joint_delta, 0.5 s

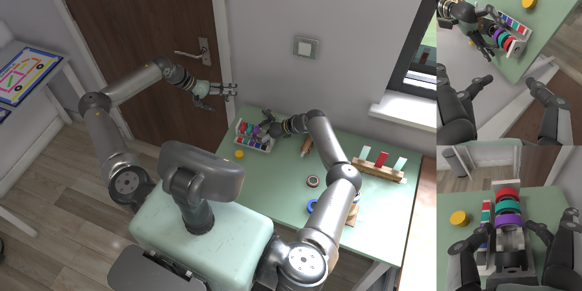R joints 73 7 -86 49 -48 28 129, 640 140 45, -5 79 -61, 100 7 1, 58, tips 0 -39 145, 23 94 136, 0 37 146, -23 92 137. L joints 95 64 -102 85 -49 31 59, 634 311 150, 27 -61 -74, -36 65 -67, 58, tips 0 39 145, 23 -102 129, 0 -37 146, -23 -101 131. Torso joints 657. Base. Camera -163 -256 1250, 45 35 -82, 49 -87 -10

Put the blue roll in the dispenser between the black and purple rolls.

R547589538643459476566501t500500500i500506494m500501500r500511492 L499496503509502489504505t500503500i500500500m500497500r500498498
